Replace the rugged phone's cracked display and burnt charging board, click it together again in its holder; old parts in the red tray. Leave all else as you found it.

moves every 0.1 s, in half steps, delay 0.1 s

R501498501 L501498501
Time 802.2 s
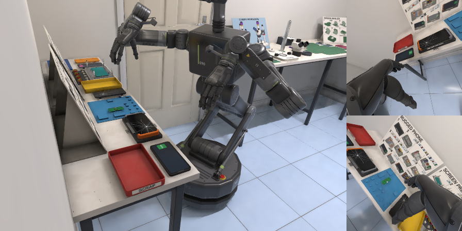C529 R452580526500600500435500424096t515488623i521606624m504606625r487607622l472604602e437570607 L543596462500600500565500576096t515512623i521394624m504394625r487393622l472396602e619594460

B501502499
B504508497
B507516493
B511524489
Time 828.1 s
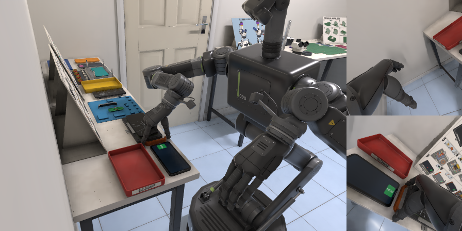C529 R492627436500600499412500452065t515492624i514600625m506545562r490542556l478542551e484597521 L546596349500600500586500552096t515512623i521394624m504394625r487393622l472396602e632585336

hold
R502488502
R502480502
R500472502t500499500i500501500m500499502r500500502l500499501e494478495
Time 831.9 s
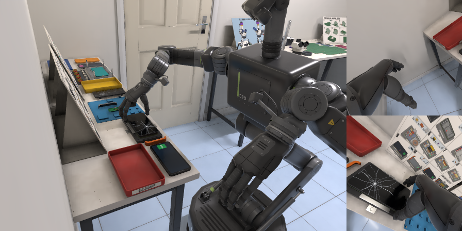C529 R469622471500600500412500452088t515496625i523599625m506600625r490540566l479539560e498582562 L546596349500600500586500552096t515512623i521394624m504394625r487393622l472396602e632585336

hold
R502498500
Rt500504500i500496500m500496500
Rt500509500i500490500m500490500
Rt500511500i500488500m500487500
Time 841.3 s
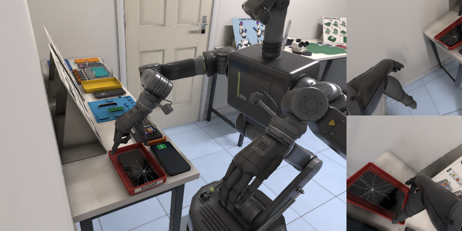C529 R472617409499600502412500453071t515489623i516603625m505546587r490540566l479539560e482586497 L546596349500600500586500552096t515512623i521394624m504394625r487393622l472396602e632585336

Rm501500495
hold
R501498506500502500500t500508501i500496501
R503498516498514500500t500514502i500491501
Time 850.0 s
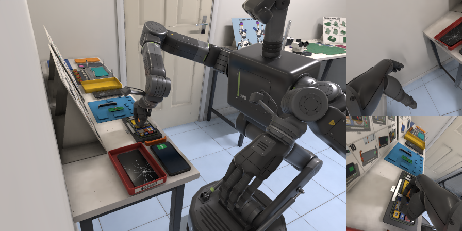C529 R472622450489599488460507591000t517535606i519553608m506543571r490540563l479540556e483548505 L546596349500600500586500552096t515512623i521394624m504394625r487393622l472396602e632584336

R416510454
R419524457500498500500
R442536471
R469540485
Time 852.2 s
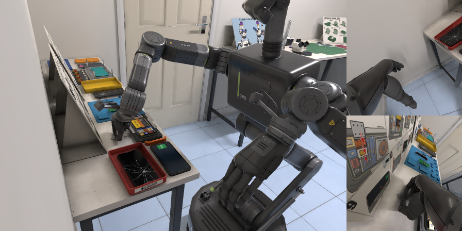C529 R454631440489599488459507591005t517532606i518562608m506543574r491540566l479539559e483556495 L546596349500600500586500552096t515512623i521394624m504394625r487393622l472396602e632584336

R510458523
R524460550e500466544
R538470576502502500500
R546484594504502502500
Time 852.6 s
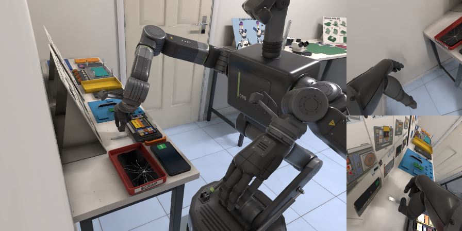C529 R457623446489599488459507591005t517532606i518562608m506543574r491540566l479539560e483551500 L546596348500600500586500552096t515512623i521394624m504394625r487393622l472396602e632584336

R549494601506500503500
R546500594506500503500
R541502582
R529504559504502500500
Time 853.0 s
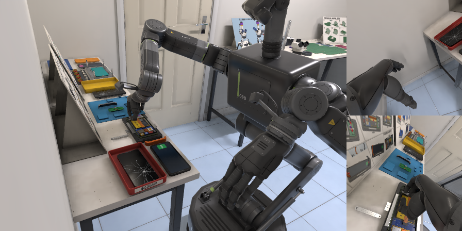C529 R466622464487599491459503591005t517532606i518562608m506543574r491540566l479539560e483547516 L546596349500600500586500552096t515512623i521394624m504394625r487393622l472396602e632585336

R521506538
R510506519
R503504508
hold
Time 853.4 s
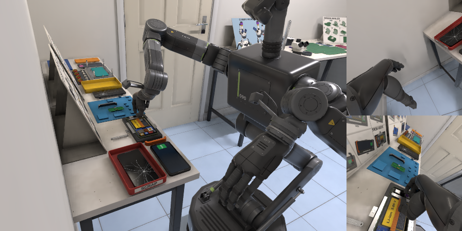C529 R470623471487599492460502592005t517532606i518562608m506543574r491540566l479539560e484548523 L546596349500600500586500552096t515512623i521394624m504394625r487393622l472396602e632585336

hold
hold
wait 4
R502508502
R502516502
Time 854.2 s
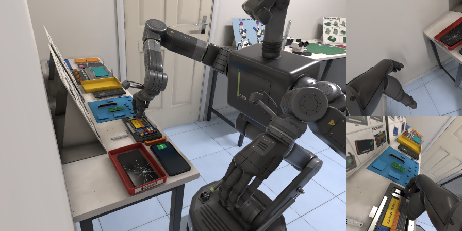C529 R469623471487599493460502592005t517532606i518562608m506543574r491540566l479539560e484548523 L546596349500600500586500552096t515512623i521394624m504394625r487393622l472396602e632585336

R502518502
R502514502
hold
hold
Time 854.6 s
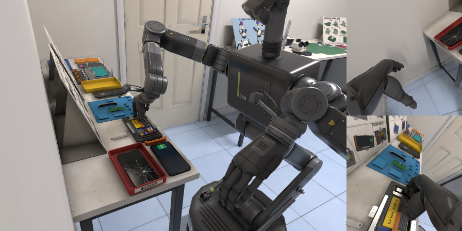C529 R470627471487599493460502592005t517532606i518562608m506543574r491540566l479539560e483550523 L546596349500600500586500552096t515512623i521394624m504394625r487393622l472396602e632585336

R500500502t500502500i500497500
Rt500504500i500495500
hold
Ri501495500
Rt500497500i501495500
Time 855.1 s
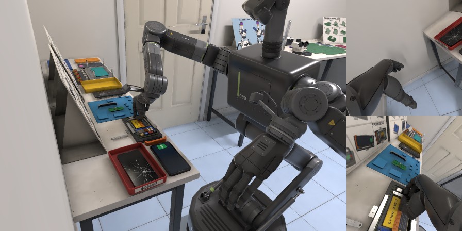C529 R470627471487599493460502592000t518535606i518558608m506543574r491540566l479539560e483550523 L546596349500600500586500552096t515512623i521394624m504394625r487393622l472396602e632585336

Ri501495500
Rt500498501i499500500
Rt500501500i500500499m500500499r499500499l500500499
Rm500500498r499500498l500500498
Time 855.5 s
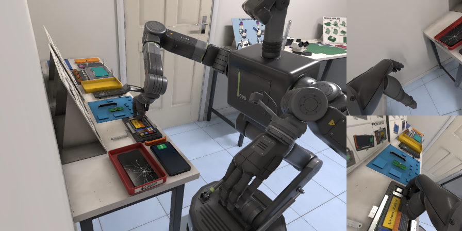C529 R469627471487599493460502592000t518534605i519553608m506543574r491540566l479539560e483550523 L546596349500600500586500552096t515512623i521394624m504394625r487393622l472396602e632585336

Rt500501500m500500497r500500498l500500498
Rr500501498l500500498
Rt500501500i500499500
Rm500500499
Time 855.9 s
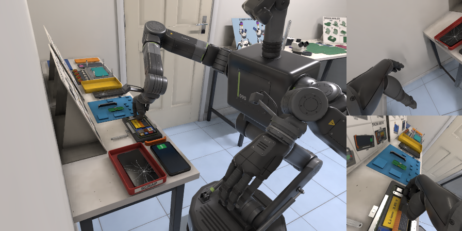C529 R470627471487599493460502592000t518535605i519554607m506543572r490540564l479539558e483550523 L546596349500600500586500552096t515512623i521394624m504394625r487393622l472396602e632585336

Rr500500499
R502498502
hold
R502496502t500501500
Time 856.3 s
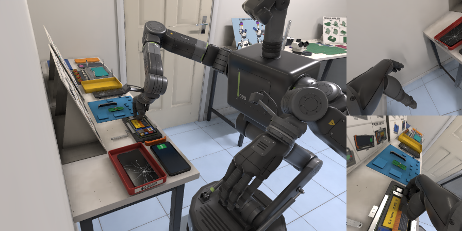C529 R470627471487599493460502592000t518535606i519554608m506543570r490541563l479539557e483550523 L546596349500600500586500552096t515512623i521394624m504394625r487393622l472396602e632585336

hold
R500496502
R500494502i500498500
R500490502
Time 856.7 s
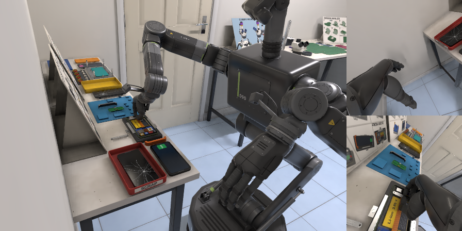C529 R470627471487599493460502592000t518535606i519554607m506543570r490541562l479539557e483550523 L546596349500600500586500552096t515512623i521394624m504394625r487393622l472396602e632585336

R502488500
R502488500t500502500
R502488500
R500486502
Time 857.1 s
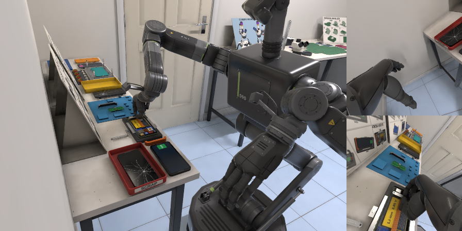C529 R470625471487599493460502592000t517535606i519553608m506543570r490541562l479539557e483549523 L546596349500600500586500552096t515512623i521394624m504394625r487393622l472396602e632585336

hold
hold
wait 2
R502498502
R494496497
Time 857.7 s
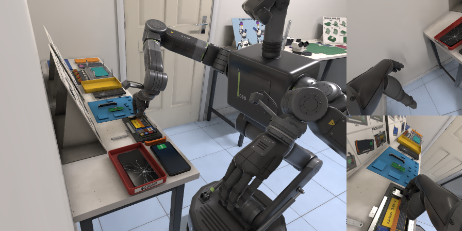C529 R469623471487599493460502592000t517535607i519553608m506543570r490541562l479539557e484548523 L546596349500600500586500552096t515512623i521394624m504394625r487393622l472396602e632585336

R483492490
R462490479
R437492466500500498500e497496466
R421502457
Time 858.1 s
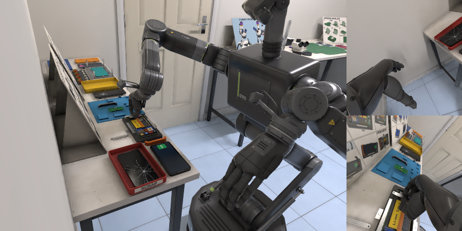C529 R466622469487599493460502592000t517535607i519553608m506543570r490541562l479539557e483548522 L546596349500600500586500552096t515512623i521394624m504394625r487393622l472396602e632585336

R416516452
R433530462
R458538476
R483536490
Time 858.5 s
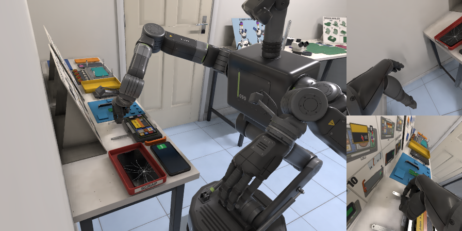C529 R450626460489599493460502592000t517535607i519553608m506543570r490541562l479539557e482551512 L546596349500600500586500552096t515512623i521394624m504394625r487393622l472396602e632585336

R494526497
R500514502
hold
Rt500501499i500499499
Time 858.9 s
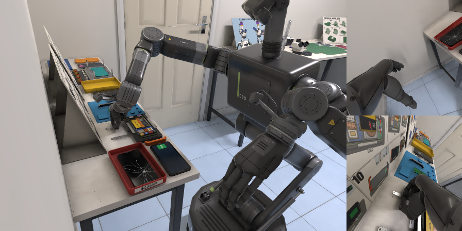C529 R448631459488599493460502592000t517535607i519553608m506543570r490541562l479539557e481554509 L546596349500600500586500552096t515512623i521394624m504394625r487393622l472396602e632585336

Rt500500501i500500501
Rt500499500i500501500
Rt500498500i500502500
Rt500497500i500503500
Rt500496500i499503500
Ri499507500m500500502r500500501l500500501
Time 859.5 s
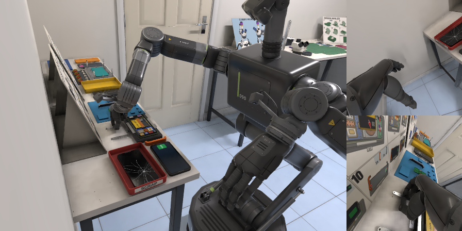C529 R448631459488599493460502592001t517533607i519555608m506543570r490541562l479539557e481554509 L546596349500600500586500552096t515512623i521394624m504394625r487393622l472396602e632585336

Rt500499500r500500502l500500502
Rt500501500m500500502
Ri500501500m500500502r500500502
Rl501500501
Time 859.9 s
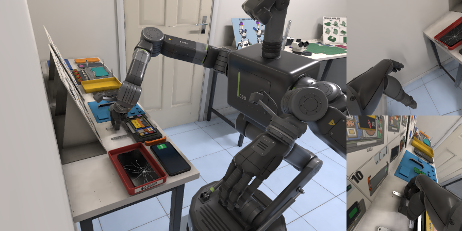C529 R448631459488599493460502592006t517532607i518562608m506543572r490541564l478539558e481554509 L546596349500600500586500552096t515512623i521394624m504394625r487393622l472396602e632585336

hold
Rr500500501
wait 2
R500488502
R502476502
R508464505
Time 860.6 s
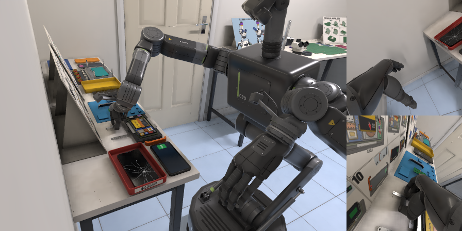C529 R448631459488599493460502592006t517532607i518562608m506543574r490540566l479539559e481554509 L546596349500600500586500552096t515512623i521394624m504394625r487393622l472396602e632585336

R513460509500498500500
R515468511500492500500
R515480509500482500500t500499500i499501500
R513490509500472500500
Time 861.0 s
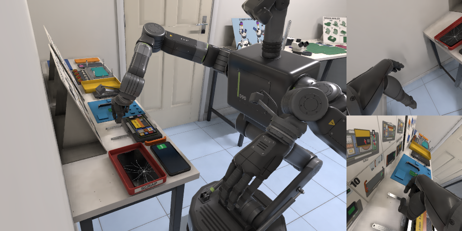C529 R451624460488599492457502590006t517532607i518562608m506543574r490540566l479539559e482550512 L546596349500600500586500552096t515512623i521394624m504394625r487393622l472396602e632585336

R513492509500464500500i500501500
R513494509500460500500
R513494509500458500500e507488537
R513494509500458500500e509488539
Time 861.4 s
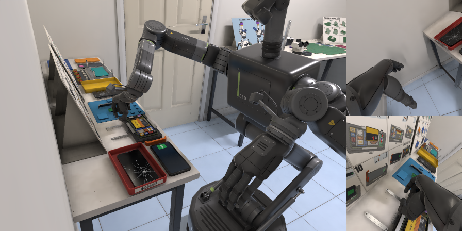C529 R453623461490599490439502579007t517531607i518563608m506543574r490540566l479539559e483549519 L546596349500600500586500552096t515512623i521394624m504394625r487393622l472396602e632585336

R515494509500458500500
R515496509500460500500
R515498511500460502500
R517498512500460502500
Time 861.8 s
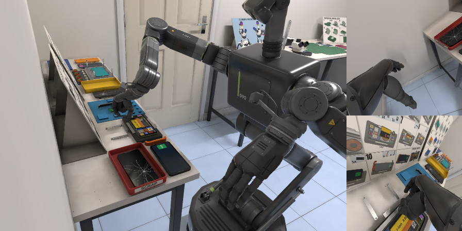C529 R456622463494599488417501556007t517531607i518563608m506543574r490540566l479539559e485547527 L546596349500600500586500552096t515512623i521394624m504394625r487393622l472396602e632584336

R519498512500458500500
R519498510500458500500e511522555
R519498512500460500500e513528557
R517498512500460500500
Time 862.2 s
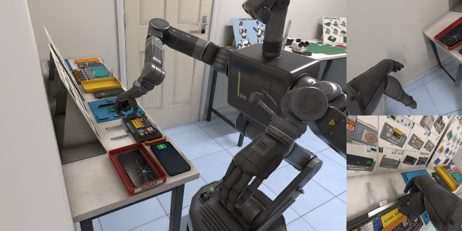C529 R459622465497599487405501530007t517531607i518563608m506543574r490540566l479539559e487549537 L546596349500600500586500552096t515512623i521394624m504394625r487393622l472396602e632584336

R517498510498460500500
R517498510498458502500
R517498510500460502500
R515498509500460500500
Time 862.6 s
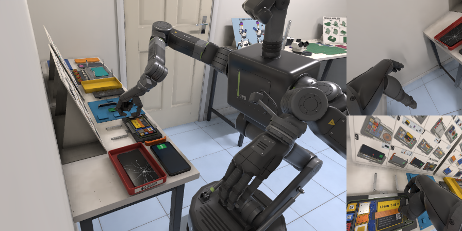C529 R463622466500599486400500502007t517531607i518563608m506543574r490540566l479539559e491553548 L546596349500600500586500552096t515512623i521394624m504394625r487393622l472396602e632585336

R513498507500460500500e520528546
R511500507500458500500
R511500507500460500500
R511498507498462500500
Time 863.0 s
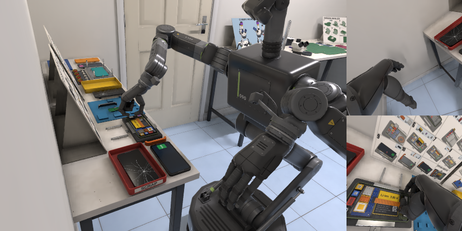C529 R465622468504599487403500475007t517531607i518563608m506543574r490540566l479539559e495558557 L546596349500600500586500552096t515512623i521394624m504394625r487393622l472396602e632585336

R513498507498468500500
R517502510500480500500
R519504510500492500500
R515506507
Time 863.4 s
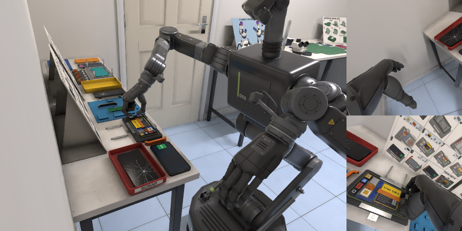C529 R468623469506599488410500457007t517531607i518563608m506543574r490540566l479539559e499561563 L546596349500600500586500552096t515512623i521394624m504394625r487393622l472396602e632585336

R508506505
hold
hold
hold
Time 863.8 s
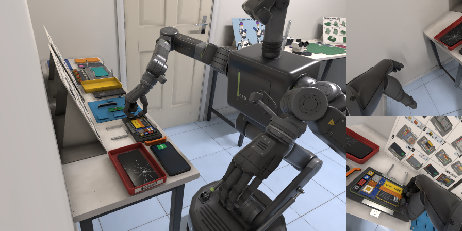C529 R469624470506599487410500457007t517531607i518563608m506543574r490540566l479539559e500562564 L546596349500600500586500552096t515512623i521394624m504394625r487393622l472396602e632585336

hold
hold
hold
hold
hold
hold
R502498498
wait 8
R500506502
R500512502
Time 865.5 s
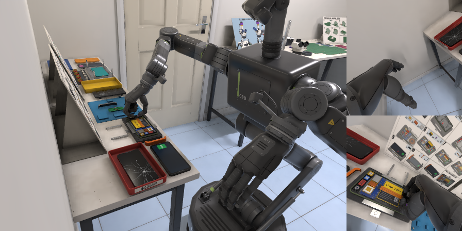C529 R469624470506599487410500457007t517531607i518563608m506543574r490540566l479539559e499561564 L546596349500600500586500552096t515512623i521394624m504394625r487393622l472396602e632585336

R502516502
R502512502
hold
hold
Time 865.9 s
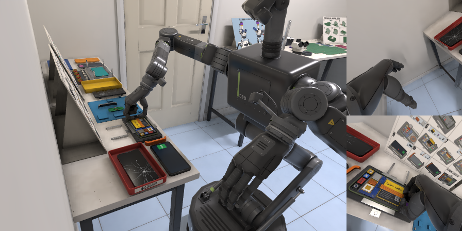C529 R469627470506599488410500457007t517531607i518563608m506543574r490540566l479539559e499562564 L546596349500600500586500552096t515512623i521394624m504394625r487393622l472396602e632585336

R502500500
Rt500505500i500495500
hold
Ri500495500
Rt501499499i501494499
